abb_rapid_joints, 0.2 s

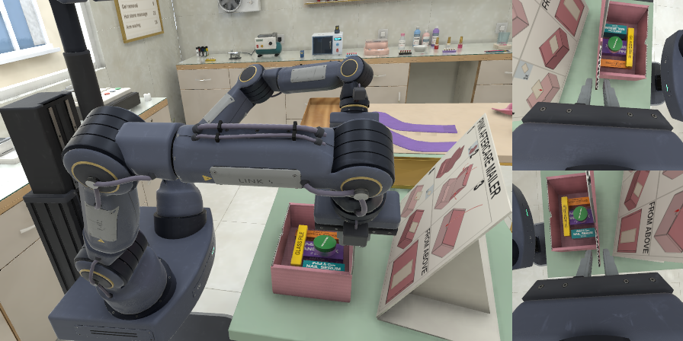R joints 9 25 5 64 8 89 -89, 527 -241 177, 5 50 -87, 100 -9 0, 20. L joints 13 45 53 59 -22 85 -65, 555 62 163, -5 -55 -84, -100 9 0, 20. Torso joints 364. Base. Camera 463 -723 545, -16 88 -45, 99 14 -7
T_ROB_R: MoveAbsJ [9.1,25.2,5.4,63.8,7.6,88.9,-89.5], vmax, fine, tool0;
T_ROB_R: g_MoveTo 20.0;
T_ROB_L: MoveAbsJ [12.9,45.5,53.0,59.1,-22.0,85.4,-65.0], vmax, fine, tool0;
T_ROB_L: g_MoveTo 20.2;
Set_torso [364.1];
Set_base [0.0,0.0,0.0];

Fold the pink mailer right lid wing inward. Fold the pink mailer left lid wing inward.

T_ROB_R: MoveAbsJ [9.2,25.0,5.5,64.2,7.6,88.4,-89.7], vmax, fine, tool0;
T_ROB_R: g_MoveTo 0.0;
T_ROB_L: MoveAbsJ [12.8,45.5,53.0,58.9,-22.0,85.6,-64.9], vmax, fine, tool0;
T_ROB_L: g_MoveTo 0.2;
Set_base [0.0,-0.1,0.0];
